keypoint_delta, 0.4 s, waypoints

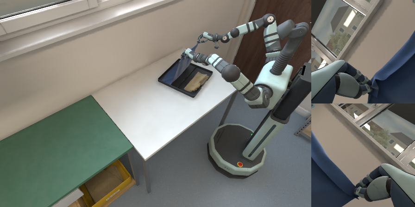R 336 807 1349, -61 74 28, -67 -67 31, 0, tips 12 31 105, 14 42 105, 2 39 105, -10 38 103. L 199 807 1152, -47 74 47, 53 67 -52, 0, tips 11 -31 105, 18 -38 104, 5 -41 107, -11 -38 102. Base. Camera 1875, -1 76 65, 100 1 0

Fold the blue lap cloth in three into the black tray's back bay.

R481548512506504497505506498t503520492i502487494m501497498 L482547513505506496504507496t504480492i498508496m500508496r500500500 B500500500
